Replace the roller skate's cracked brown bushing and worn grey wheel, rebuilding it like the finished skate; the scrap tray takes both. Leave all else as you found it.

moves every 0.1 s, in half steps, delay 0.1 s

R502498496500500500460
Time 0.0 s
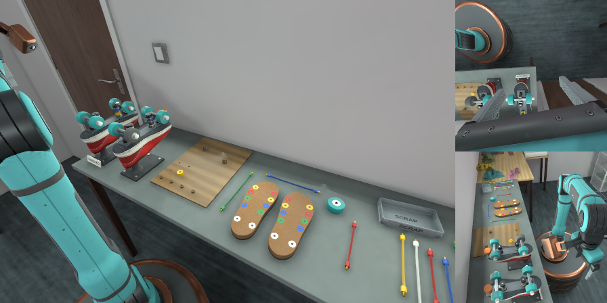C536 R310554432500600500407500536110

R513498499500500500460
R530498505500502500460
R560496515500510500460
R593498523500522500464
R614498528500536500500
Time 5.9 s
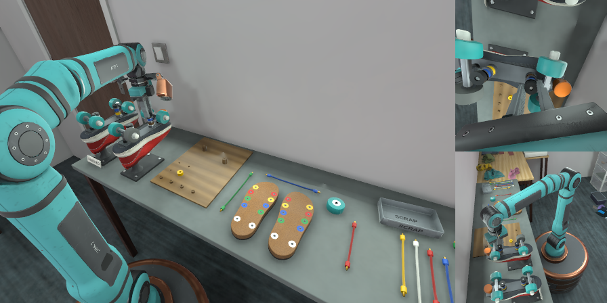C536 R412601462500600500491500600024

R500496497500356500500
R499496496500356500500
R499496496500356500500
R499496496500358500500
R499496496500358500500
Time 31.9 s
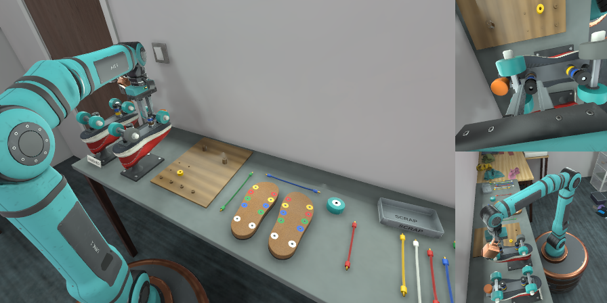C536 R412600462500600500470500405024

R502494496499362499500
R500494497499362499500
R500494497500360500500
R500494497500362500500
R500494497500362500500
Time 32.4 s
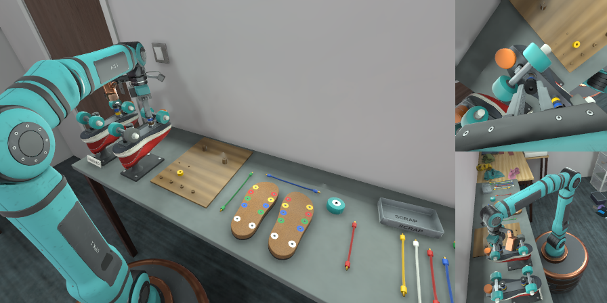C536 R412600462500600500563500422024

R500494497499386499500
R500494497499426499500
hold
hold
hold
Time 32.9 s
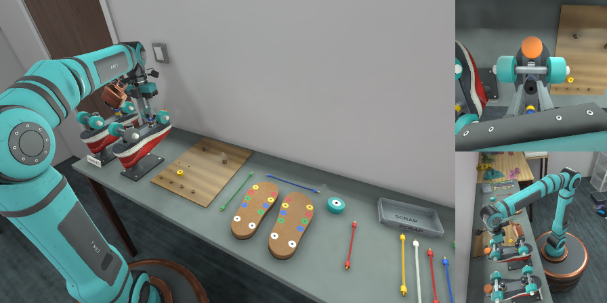C536 R412600461500600500596500473024

hold
R500498497500500500500
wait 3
R500498497500500500510
R500498497500500500509
R500498497500502500500
R500496497500536500500
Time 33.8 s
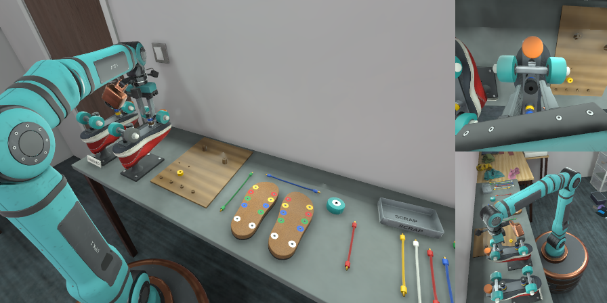C536 R412600461500600500596500473033

R500494497500578500500
R500494497500616500500
R500496500500632500500
R500498500500636500500
R500498500500638500500
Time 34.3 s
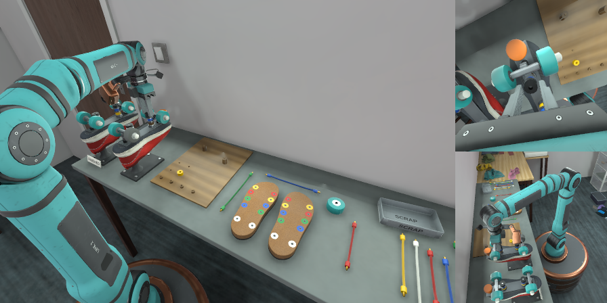C536 R412600461500600499563500422033

R500498497500638500500
R500498497501638499500
R500498497501638499500
R500498497501638499500
R500498497503638500500
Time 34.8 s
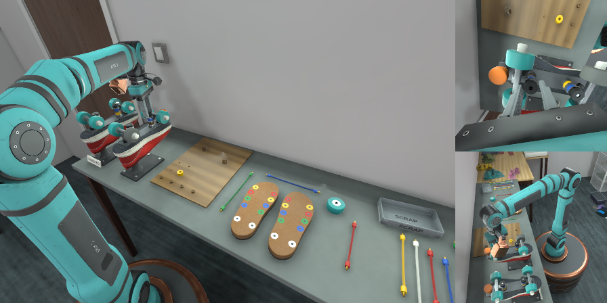C536 R412600462500600499470499405033

R500498497503638500500
R500498497500638500500
R500498497500638500500
R500500497500638500500
R500500497501638499500
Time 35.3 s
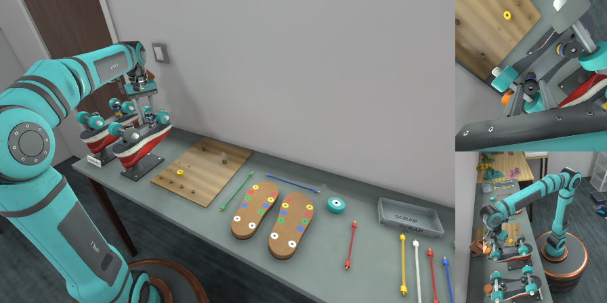C536 R412600462500600500404499472033

R500498497501640499500
R501498499500640500500
R501498499500638500500
R500498497500638500500
R500498497500638500500
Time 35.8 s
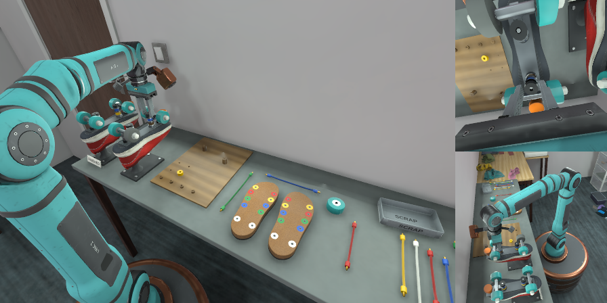C536 R412600462500600500423499564033

R499498499500638500500
R499498499500638500500
R499498499499636499500
R500498497499602499500
R500498497500560500500
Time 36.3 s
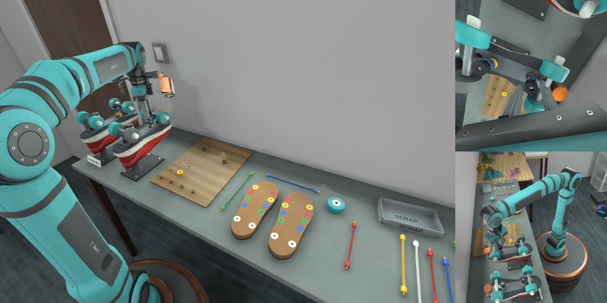C536 R412600461500600500510500599033

hold
R501498499500506500467
hold
hold
hold
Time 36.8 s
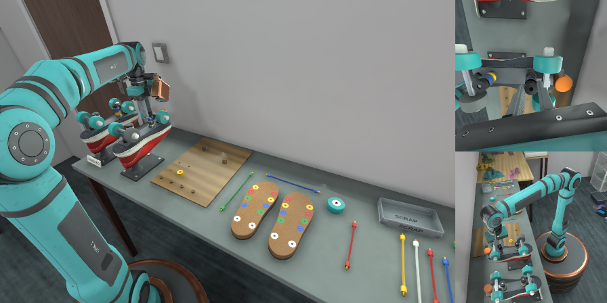C536 R412600462500600500527500596024

R500498497500496500500
R500498497500464500500
R500496497500422500500
R500496497500384500500
R500496497500368500500
R500496497500364500500
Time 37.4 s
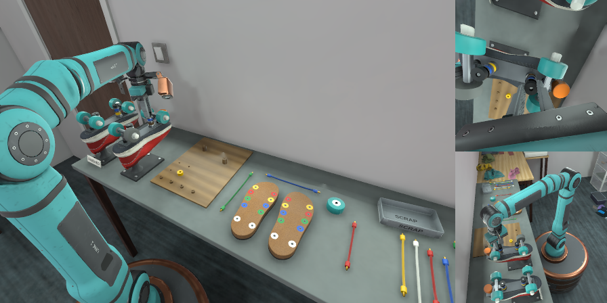C536 R412600462500600500485500599024

R500496497500362500500
R500496497500362500500
R500496497500362500500
R500496497500362500500
R500494497500362500500
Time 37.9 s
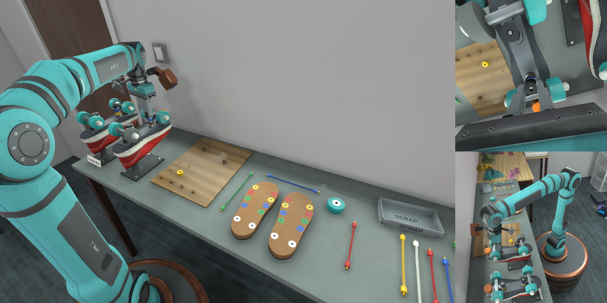C536 R412600462500600500410500543024

R500494497500362500500
R500494497500362500500
R500494497500360500500
R500494497500360500500
R500494497500362500500
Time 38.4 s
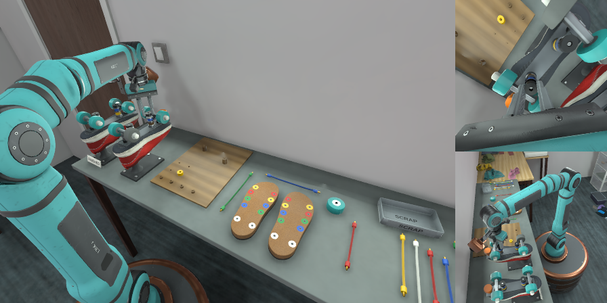C536 R412600462500600500414500448024

R500494497500362500500
R499494496500362500500
R499494496500362500500
R499492496500362500500
R499492496500362500500
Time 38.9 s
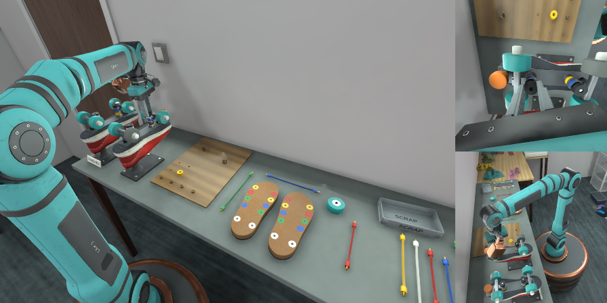C536 R412600462500600500495500400024

R499492496500362500500
R499492496500362500500
R499492496500362500500
R499492496500364500500
R500494497500396500500
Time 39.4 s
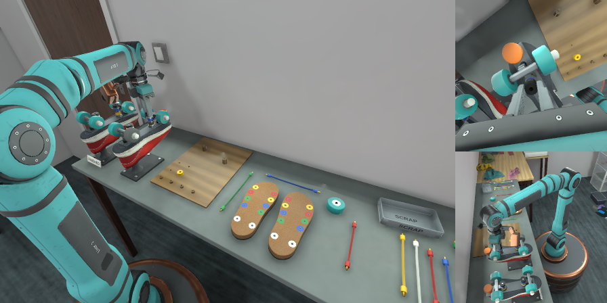C536 R412599462500600500580500440024

R500498497497438500500
hold
hold
hold
hold
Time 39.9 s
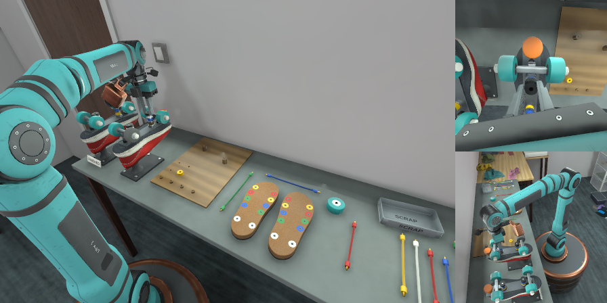C536 R412599462500600500596500473024

R500474497
R502452493500502500500
R514448468500506500500
R528464439500510500500
R543500408501518501500
R552530392500526500500
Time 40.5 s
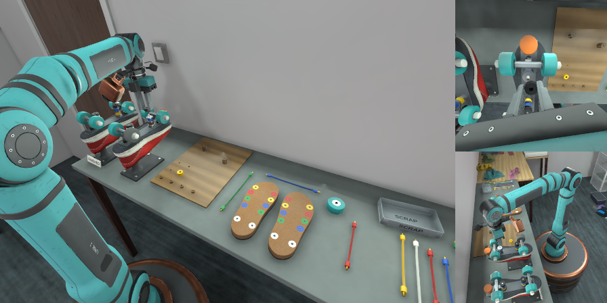C536 R414593456500600499595500470024

R557556385500532500500
R557570385500534500500
R554578387500534500500
R551582390499534499500
R549588394499534499500
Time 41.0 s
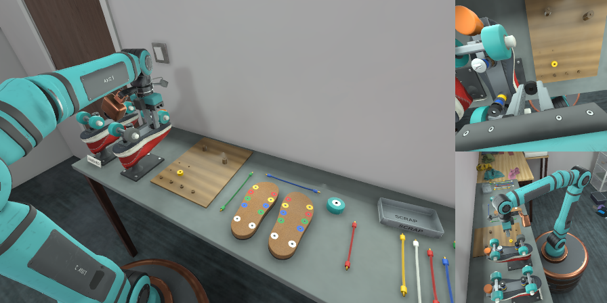C536 R425605434499600500587501450024

R548592398499534499500
R545600407500532500500
R538604418500530500500
R526598440500522500500
R517584462499514499500
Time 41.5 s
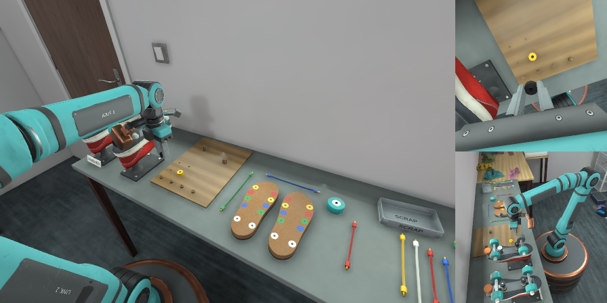C536 R435625415499600500573501431024

R509562481
R503542492
R500522497
hold
hold
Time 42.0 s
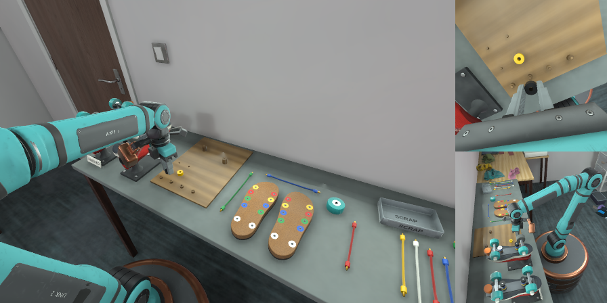C536 R436637411500600499570500428024

hold
R499510499
R499522499
R497536500
R497540500
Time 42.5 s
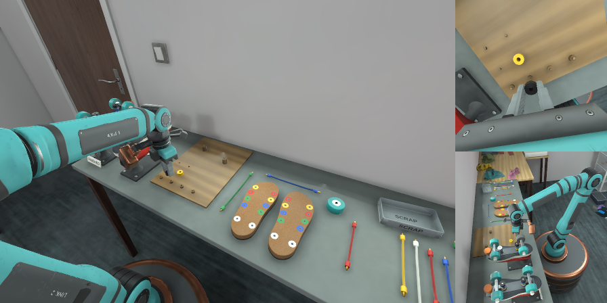C536 R436640411500600499570500428024

R497538500
R499530499
R499522499
R499516499
R497510497
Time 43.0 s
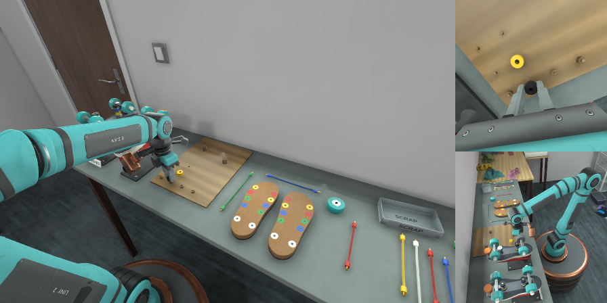C536 R436646412500600499570500429024

hold
R499500499
hold
hold
R500498497500502500510
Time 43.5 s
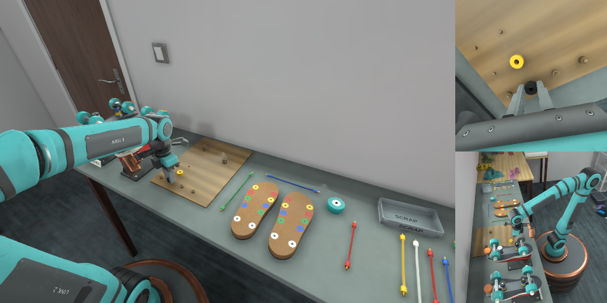C536 R436647412500600499570500429024

hold
hold
R499498499
R499494499
R499486499
R499472499
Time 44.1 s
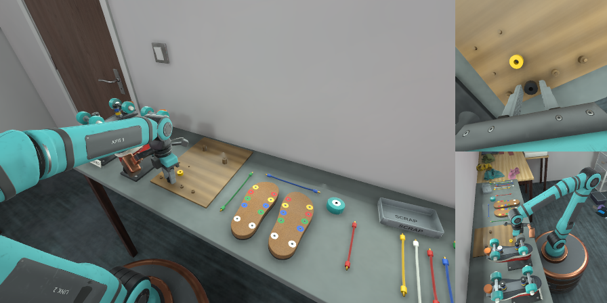C536 R436647411500600499569500428034

R499456499
R497434506501496499500
R491410519501492499500
R482394539500486500500
R471386557500482500500
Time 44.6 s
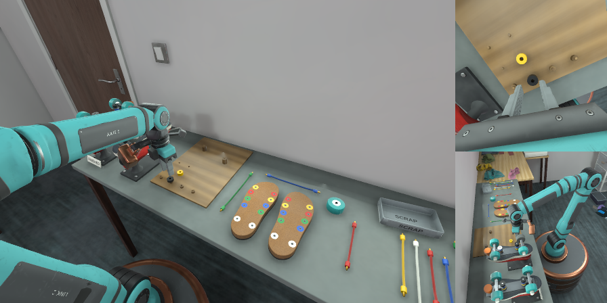C536 R434633414500600500572500430034

R465388574500480500500
R457392583500478500500
R454398592501478501500
R453402596501478501500
R451406600501480501500
